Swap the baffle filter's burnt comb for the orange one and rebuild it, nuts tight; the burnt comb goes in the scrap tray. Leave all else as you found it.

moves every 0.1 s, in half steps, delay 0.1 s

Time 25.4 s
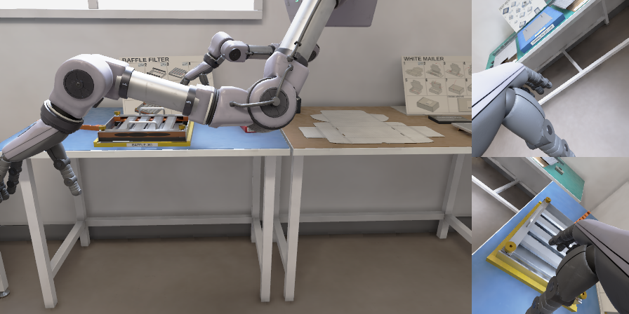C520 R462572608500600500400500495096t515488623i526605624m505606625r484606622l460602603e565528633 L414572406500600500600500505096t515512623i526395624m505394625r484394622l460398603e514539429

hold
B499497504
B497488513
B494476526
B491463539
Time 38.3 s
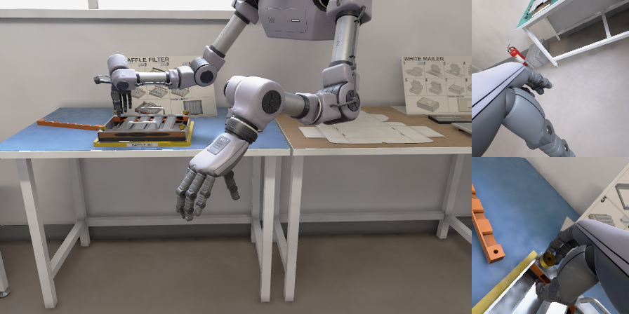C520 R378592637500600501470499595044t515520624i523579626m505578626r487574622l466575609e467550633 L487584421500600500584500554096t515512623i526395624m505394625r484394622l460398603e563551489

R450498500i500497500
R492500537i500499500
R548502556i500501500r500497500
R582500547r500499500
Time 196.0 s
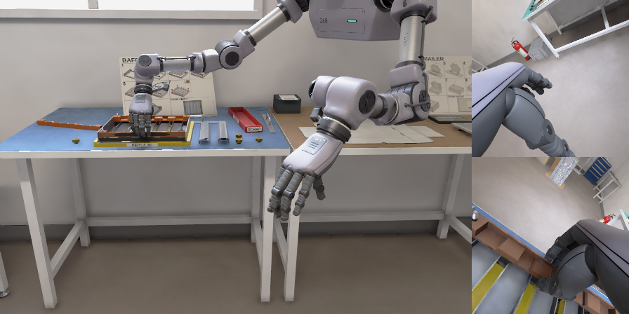C520 R420598587500600500506500400019t515529624i522562626m505563625r488562622l469559610e493533623 L531584420500600500584500554096t515512623i526395624m505394625r484394622l460398603e607551490

R500486500500500503500
R500484500r500495498
R500488500m500493497
R500494500
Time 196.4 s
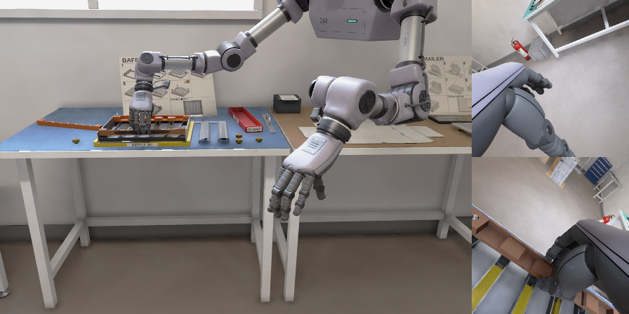C520 R420596587498600500506500400019t515529624i522562625m505563625r488562622l470557610e494535625 L531584420500600500584500554096t515512623i526395624m505394625r484394622l460398603e607551490

hold
hold
R500490500
R500480500
R499476502
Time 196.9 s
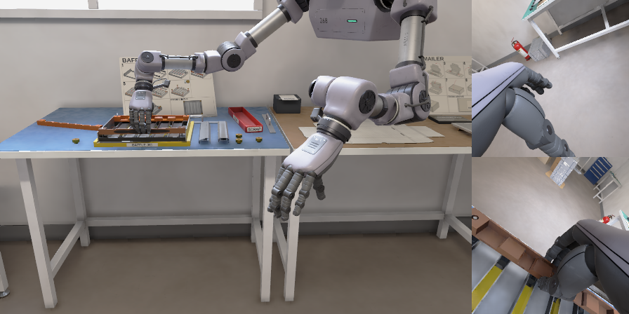C520 R420595587498600500506500400019t515529624i522562625m505562625r488562622l470557610e494535625 L531584420500600500584500554096t515512623i526395624m505394625r484394622l460398603e607551490

R499476502
R500476500
R498476499
R500478500
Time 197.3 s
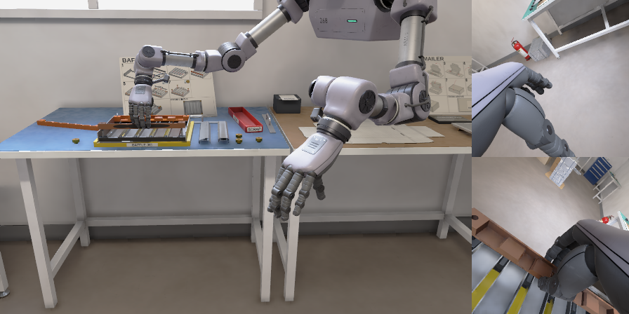C520 R420590587498600500506500400019t515529624i522562625m505562625r488562622l470557610e495536626 L531584420500600500584500554096t515512623i526395624m505394625r484394622l460398603e607551490

R498478499
R500480500
R500480500
hold
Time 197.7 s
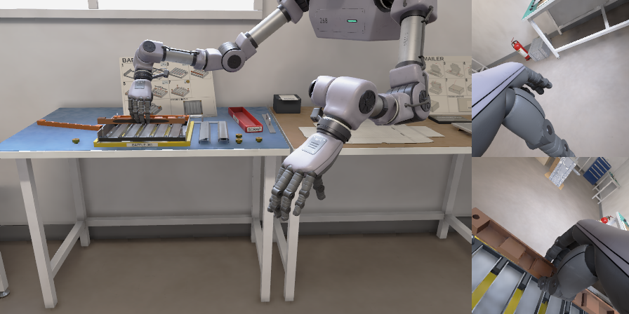C520 R420585587498600500506500400019t515529624i522562625m505562625r488562622l470557610e495536627 L531584420500600500584500554096t515512623i526395624m505394625r484394622l460398603e607551490

hold
hold
B497501500
B491505500
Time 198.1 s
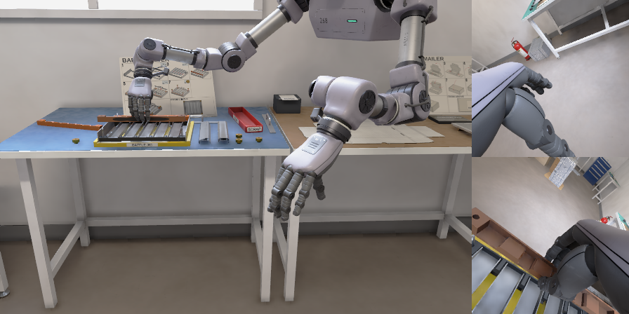C520 R420584587498600500506500400019t515529624i522562625m505562625r488562622l470557610e495536628 L531584420500600500584500554096t515512623i526395624m505394625r484394622l460398603e607551490

B483510500
R506502499 B474515500
R504502498499500502500 B465520500
B457524500
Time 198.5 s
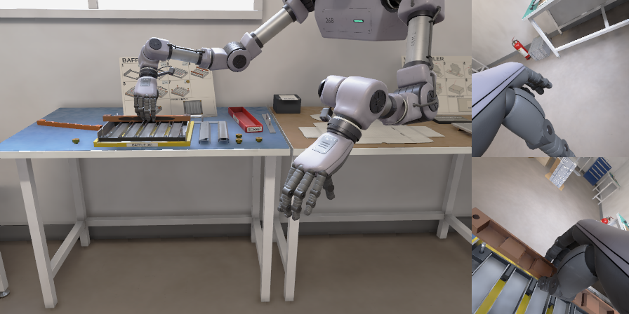C520 R427584587498600500506500400019t515529624i522562625m505562625r488562622l470557610e502536628 L538584421500600500584500554096t515512623i526395624m505394625r484394622l460398603e614551490

B451528500
B446531500
R502500501 B443533501
B441533501
